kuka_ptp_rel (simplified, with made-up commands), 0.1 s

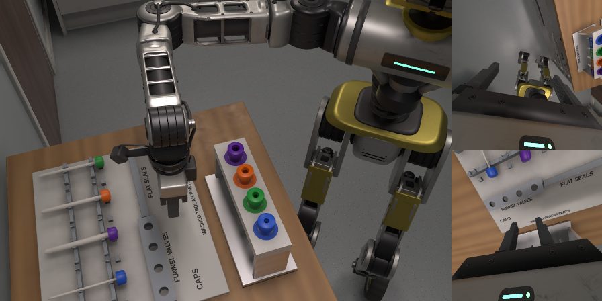R joints 94 66 -88 100 -91 93 -90, 450 -353 154, 6 -4 -100, -84 -54 -3, 37. L joints 151 40 -109 108 140 -98 64, 307 150 381, 0 0 -100, 0 -100 0, 110. Torso joints 423. Base. Camera 848 -81 910, -57 -23 -79, -37 93 0

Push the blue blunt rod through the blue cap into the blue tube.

R: PTP_REL {A1 -0.48, A2 -2.34, A3 -1.55, A4 -2.79, A5 -4.55, A6 -2.07, A7 -1.00}
L: PTP_REL {A1 -0.01, A2 0.02, A3 -0.01, A4 -0.08, A5 -0.01, A6 -0.06, A7 -0.07}
